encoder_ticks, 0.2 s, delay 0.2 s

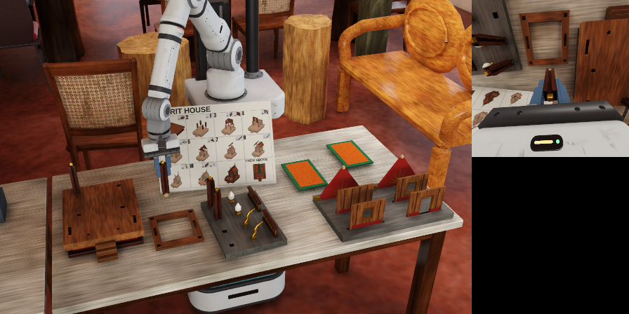R joints 39 37 110 1 32 -42, 455 -314 178, 1 0 -100, 4 -100 0, 21. Torso joints 608. Base. Camera 1901 -465 1105, -82 22 -52, 27 96 -2
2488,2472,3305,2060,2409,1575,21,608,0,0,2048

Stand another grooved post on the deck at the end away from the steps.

2620,2464,3310,2058,2412,1455,1,608,0,0,2048
